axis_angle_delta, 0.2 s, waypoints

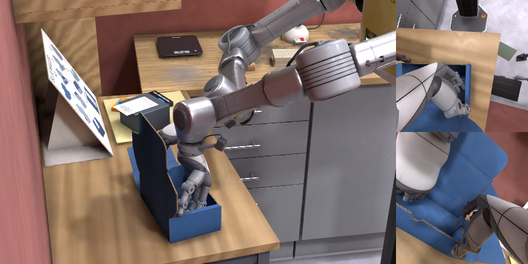R 686 -4 68, 18 2 -98, 97 13 18, 89, tips 10 0 133, 25 99 136, 7 110 133, -11 97 132. L 697 187 61, 48 48 -74, 51 53 68, 35, tips 13 -20 134, 24 -70 135, 7 -71 135, -11 -67 131. Base. Camera 984 1333 911, -23 -85 -47, -96 27 -1

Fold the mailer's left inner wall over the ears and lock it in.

right position: -0.1 -0.1 -0.9; rotation: -0.06 1.00 0.00 2.1; gripper: 7.4; thumb: 0.0 0.2 0.0; index: 0.0 0.0 0.0; middle: 0.0 -0.6 0.2; ring: 0.0 0.1 0.0
left position: 0.2 0.0 0.5; rotation: 0.06 0.80 -0.60 0.8; gripper: 2.1; thumb: 0.1 -1.2 -0.1; index: 0.0 0.2 -0.1; middle: 0.0 0.0 0.0; ring: 0.0 0.0 0.0
base: 0.0 0.0 0.0
